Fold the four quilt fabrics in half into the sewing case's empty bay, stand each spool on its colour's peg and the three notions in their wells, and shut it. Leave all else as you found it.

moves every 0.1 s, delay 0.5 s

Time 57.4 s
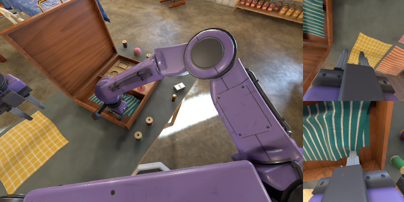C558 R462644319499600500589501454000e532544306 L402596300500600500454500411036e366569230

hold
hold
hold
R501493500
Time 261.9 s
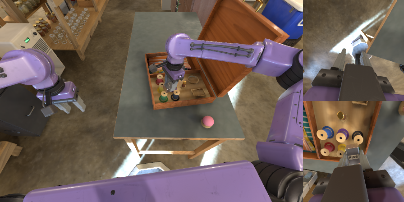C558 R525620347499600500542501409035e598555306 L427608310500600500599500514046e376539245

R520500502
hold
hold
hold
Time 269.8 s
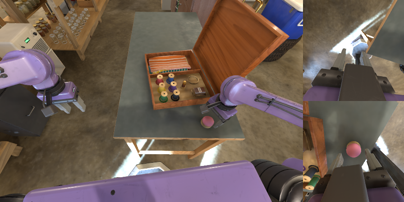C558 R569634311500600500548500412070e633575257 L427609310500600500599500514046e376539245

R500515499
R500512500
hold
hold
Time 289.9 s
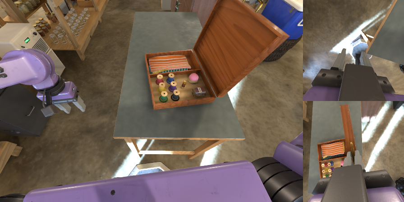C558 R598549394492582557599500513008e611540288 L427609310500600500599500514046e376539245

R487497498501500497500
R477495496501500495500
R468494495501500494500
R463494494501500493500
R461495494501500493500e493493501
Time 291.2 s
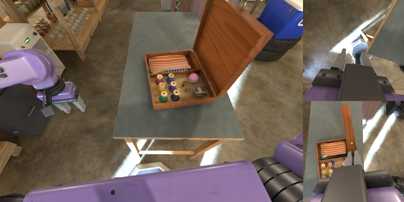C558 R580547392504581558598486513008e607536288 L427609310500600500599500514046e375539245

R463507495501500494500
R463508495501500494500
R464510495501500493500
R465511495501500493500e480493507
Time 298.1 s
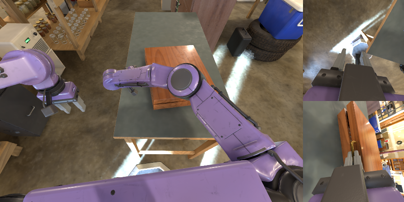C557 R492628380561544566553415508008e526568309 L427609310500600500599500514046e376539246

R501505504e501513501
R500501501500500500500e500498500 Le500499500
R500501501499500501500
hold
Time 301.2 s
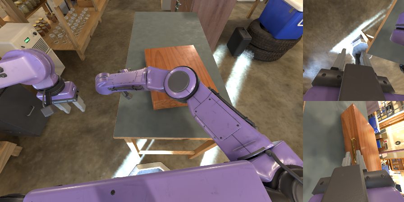C558 R486626374562543566551415508019e524570308 L427608310500600500599500514046e376539245

R495473487500500501540
R498469482498501502536
R502472480496503507500
R506478480493505512500
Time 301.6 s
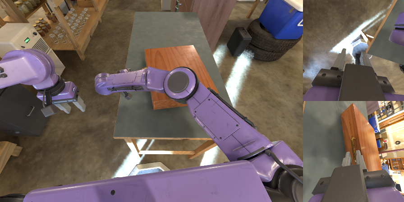C558 R486626373562543566551415508019e523570308 L427609310500600500599500514046e376539245

R510482480491507516500e527472508
R513483479490508518500e532473509
R514482478489508518500e536474508
R516481476489508518500e537473506
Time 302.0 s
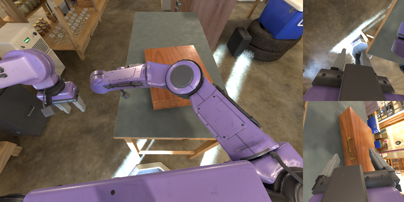C558 R484618369561544566553415508094e524564308 L427609310500600500599500514046e376539245

R518481473489508518500e541473504
R522482471490509518500e546475503
R527484469490508517500
R533486468490508516500
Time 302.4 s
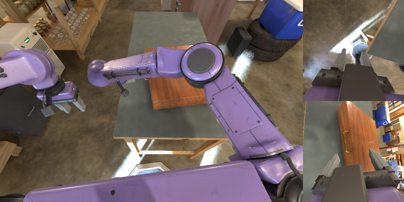C558 R487612363556560557567426512094e532554309 L427609310500600500599500514046e376539245

R536488467489506515500
R538490466489505513500e561489495
R538491466490503512500e560495493
R539493467490503510500e559498490
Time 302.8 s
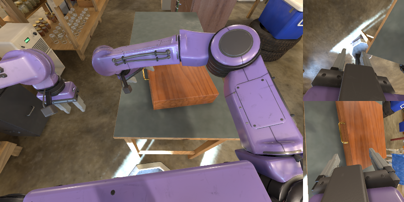C558 R493606354547576545581443513094e545546311 L427609310500600500599500514046e376539245

R540494468491502510500e558500487
R541495468491502509500e557502484
R541496468492502509500e557505481
R541496468492502508500e555508478
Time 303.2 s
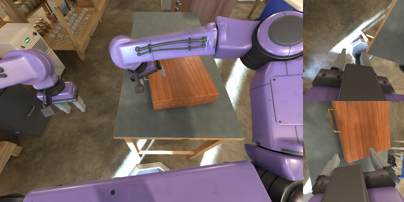C558 R504602344536587533590458513094e563539310 L427609310500600500599500514046e376539245

R540496468492502508500e554511475
R540496468492502508500
R540496468492502508500
R541496468492502508500
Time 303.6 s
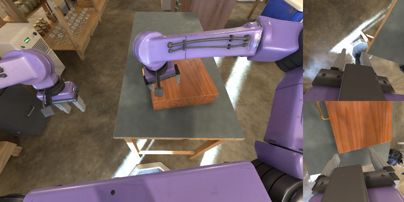C558 R517600333526593524594470515094e583539307 L427609310500600500599500514046e376539245

R541496468492502508500
R541496468492502508500
R540496469492502508500
R539496470492501508500
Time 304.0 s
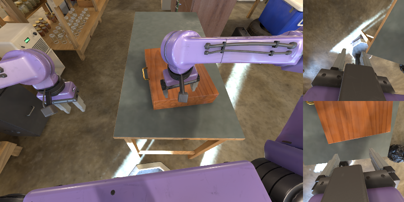C558 R530599323517597516597480515094e600542299 L427609310500600500599500514046e376539245

R533497474493501507500
R526498479495501505500
R516499487
R507499494498500501500
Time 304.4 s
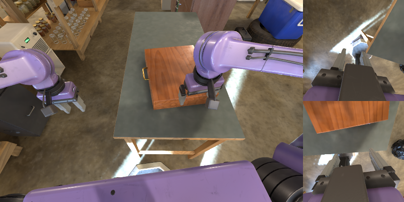C558 R543597313508599508599491514094e617548286 L427609310500600500599500514046e376539245

hold
hold
hold
hold
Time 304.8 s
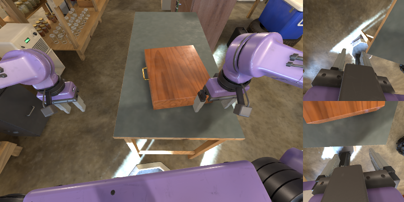C558 R553596305500600502599499513094e627558272 L427608310500600500599500514046e375539245

hold
hold
hold
hold
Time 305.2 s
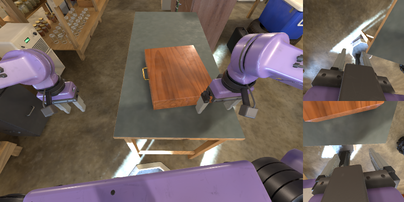C558 R554596304500600501599500514094e629560270 L427609310500600500599500514046e376539245

hold
hold
hold
hold
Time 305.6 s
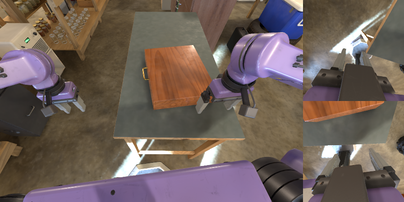C558 R554596304500600500599500514094e629559270 L427609310500600500599500514046e376539245

hold
hold
hold
hold
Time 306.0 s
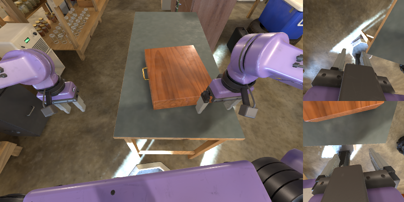C558 R554596304500600500599500514094e629559270 L427609310500600500599500514046e376539245

done
